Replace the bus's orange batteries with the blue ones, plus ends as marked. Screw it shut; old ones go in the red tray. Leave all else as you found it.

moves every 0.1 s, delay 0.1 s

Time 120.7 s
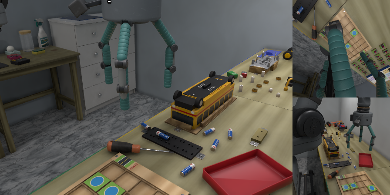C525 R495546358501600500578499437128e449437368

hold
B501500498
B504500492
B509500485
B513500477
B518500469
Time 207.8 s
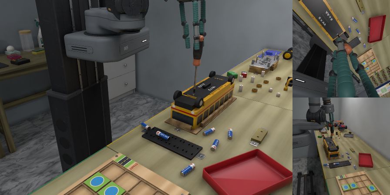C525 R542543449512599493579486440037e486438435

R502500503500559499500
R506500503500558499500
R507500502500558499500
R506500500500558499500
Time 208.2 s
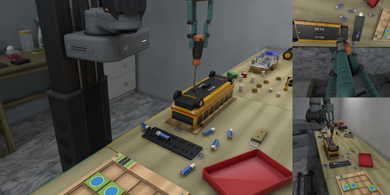C525 R544543450502599486506486401037e495439439

R504500498499558499500
R504500498499558500500
R505500498500558500500
R504500496500558499500
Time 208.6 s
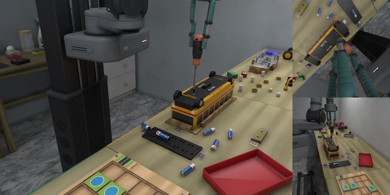C525 R546543450489599490421486440037e505441441

R502500494499558499500
R501500494499557499500
R500500495499557500500
R499500495499557500500
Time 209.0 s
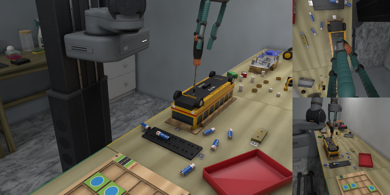C525 R547543447486599500401486510037e507442439

R498500496499549500500
R498500497500536500500
R499499499500520500500
hold
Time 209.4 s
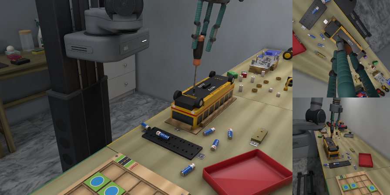C525 R546543446488599508428486568037e504441436

R500500500500501500500
hold
R500500500
hold
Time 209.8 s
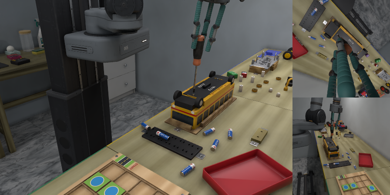C525 R546543446488599509429486569037e504441436

hold
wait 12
R500502499
R500504499
R500506499
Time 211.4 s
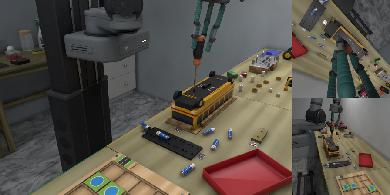C525 R546543446489599508429486569037e504441436

R500506500500498500500
R500504501500488500500
R501504502500475500500
R501504503500460500500
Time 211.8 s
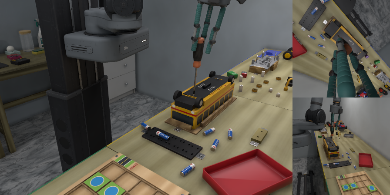C525 R546544446488599507421486560037e506441437

R501504504500448500500
R500504505500442500500
R499504505500440500500
R498504504501440500500
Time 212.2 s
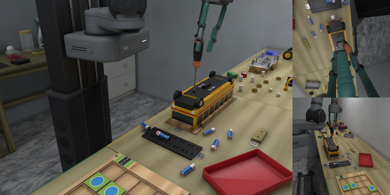C525 R547544448486599498401486501037e508442440

R497504503501440500500
R496504502501441500500
R496504502500441500500
R496504501500441500500
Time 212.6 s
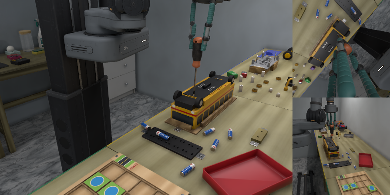C525 R545544450493599488436486425037e504440442

R496504499500440501500
R496504498501440501500
R495504497501441501500
R496504496500441500500
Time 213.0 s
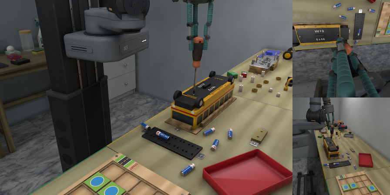C525 R543544450506599487527486405037e493439439

R496504496500441500500
R498504495500442501500
R499504495500443501500
R500505495500445501500
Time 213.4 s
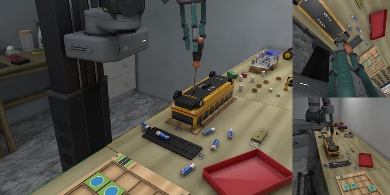C525 R542544448514599496590486458037e486438434

R500505495500446500500
R501505495500447500500
R502505495500447500500
R502505496500452500500
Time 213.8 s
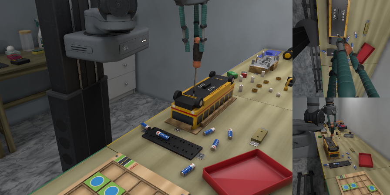C525 R541544446513599506596486526037e485438433

R502505498500462500500
R501503499499475500500
R501499500
R500496500500504500500
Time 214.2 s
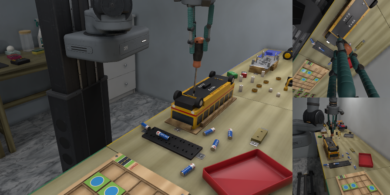C525 R542544445508599512566486574037e488439432

R499494500500518500500
R497496502500531500500
R497498504500542500500
R498500505499549500500
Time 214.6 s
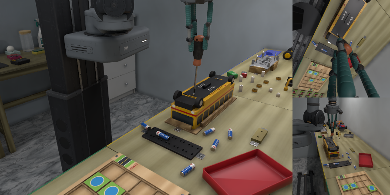C525 R542543446512599509586486548037e484438432

R499500505499553500500
R500500505500553501500
R501500505501555500500
R502500504500558500500
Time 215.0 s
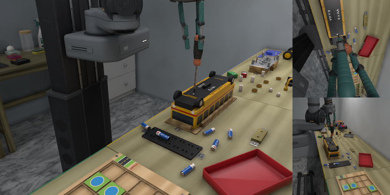C525 R541542448514599499598486484037e484438434

R503500504500558500500e517502506
R504500505500559500500
R502500503500558499500
R505500502500559499500
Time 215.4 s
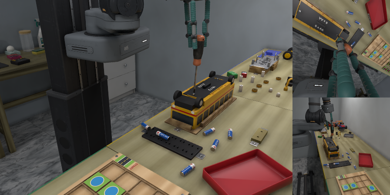C525 R543542450507599488542486411037e493439438

R506500501500558499500
R506500500499558499500
R505500498499558499500
R505500497500558499500
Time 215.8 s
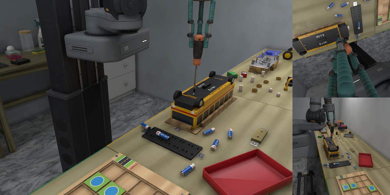C525 R545542450496599486460486410037e502441441

R504500496500558499500
R503500496499557500500
R502500495499558500500
R501500495499558500500
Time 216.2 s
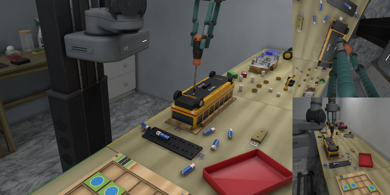C525 R547542448487599494405486472037e507442440

R500500495499558499500
R499500495499555499500
R498499496500545500500
R498499497500533500500
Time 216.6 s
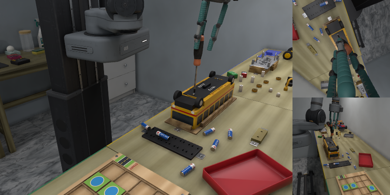C525 R547543446487599505415486552037e505441436

R499500499500518500500
hold
hold
R500500500
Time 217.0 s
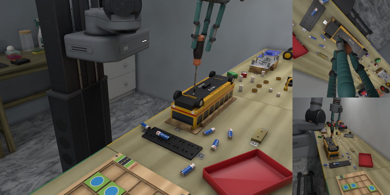C525 R546542446489599509429486569037e504441435

hold
hold
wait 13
R500502500
R500504501500500501500
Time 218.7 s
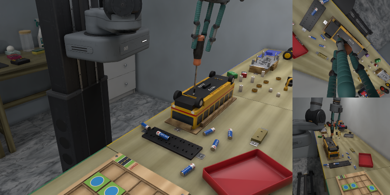C525 R546543445489599508429486569037e504441435

R500506501
R501506500500498500500e504504498
R500505501500488500500
R501504502500475500500
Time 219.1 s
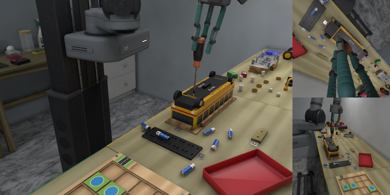C525 R546544446488599508424486564037e506442435

R501504503500460500500
R502504504500448501500
R500504505500442500500
R498504504501441500500
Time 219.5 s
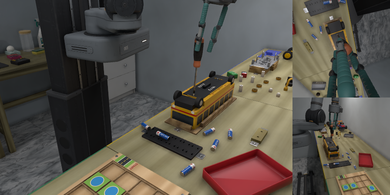C525 R547544448485599499402485511037e508443438

R497504504501440500500
R497504503500441500500
R497504502500441500500
R496504501500441501500
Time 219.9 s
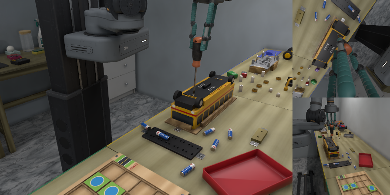C525 R546544450492599488428486432037e506441442

R496504500500440501500
R495504499500441500500
R495504497500441500500
R496504496500441501500
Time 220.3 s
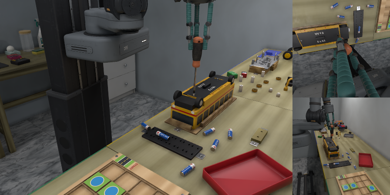C525 R543544451504599485505485401037e498440441

R497504496500440501500
R497504495500441501500
R498504495500442500500
R499504495500443500500
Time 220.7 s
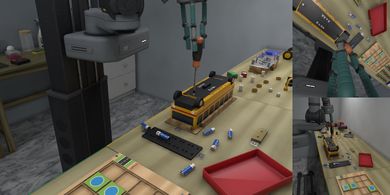C525 R542544449514599493579485441037e488439436

R500504495500446501500
R501505495500448501500
R501505495500448500500
R502505496500448500500
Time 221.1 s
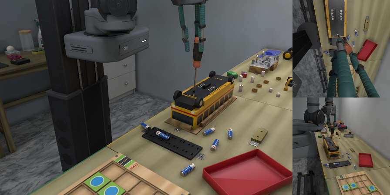C525 R541544446514599506596485524037e484439432

R502505496500452500500
R503505497500461500500
R502503498500472500500
R501499500500488500500
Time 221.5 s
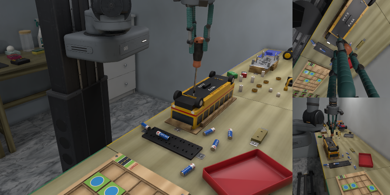C525 R542544445509599512570485570037e487439432

R499496501500503500500
R498495501500517500500
R497495502500529500500
R498498503499541500500
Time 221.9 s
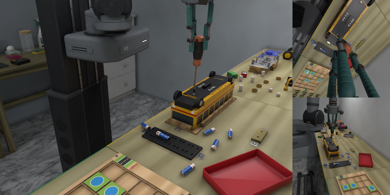C525 R542542446511599511581485556037e485439432

R499499504499549500500
R499500505500551500500
R499500505500551500500
R500500505500553500500
